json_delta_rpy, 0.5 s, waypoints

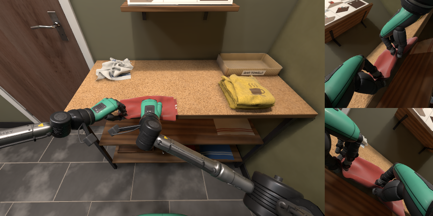R 524 58 821, 45 1 -89, 89 4 45, 0, tips 17 38 125, 22 52 126, 5 53 126, -12 47 122, -28 49 110. L 519 165 819, 38 -32 -87, -66 56 -50, 0, tips 18 -37 125, 21 -51 126, 8 -49 127, -13 -47 122, -27 -49 109. Base. Head 0 38. Camera 157 0 1257, 68 0 -74, 0 -100 0

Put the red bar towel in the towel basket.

{"right": {"position": {"x": 2.1, "y": -2.0, "z": -6.9}, "rotation": {"roll": 0.1, "pitch": -11.7, "yaw": -1.0}, "grip": 0.44, "thumb": {"thumb_x": -2.0, "thumb_y": -25.1, "thumb_z": -0.4}, "index": {"index_x": -1.1, "index_y": 25.5, "index_z": 0.1}, "middle": {"middle_x": -0.6, "middle_y": 23.2, "middle_z": -0.4}, "ring": {"ring_x": -0.8, "ring_y": 31.6, "ring_z": 0.1}, "little": {"little_x": 0.4, "little_y": 32.4, "little_z": -0.5}}, "left": {"position": {"x": -0.1, "y": 1.2, "z": -1.7}, "rotation": {"roll": 0.1, "pitch": 0.2, "yaw": 0.1}, "thumb": {"thumb_x": 1.8, "thumb_y": -36.0, "thumb_z": -17.7}, "index": {"index_x": -1.9, "index_y": 22.0, "index_z": -10.0}, "middle": {"middle_x": -3.3, "middle_y": 11.6, "middle_z": -6.4}, "ring": {"ring_x": 0.0, "ring_y": -0.4, "ring_z": -0.1}, "little": {"little_x": -0.4, "little_y": -0.8, "little_z": 0.0}}, "base": {"forward": -0.1, "left": 0.0, "turn_left": 0.0}}
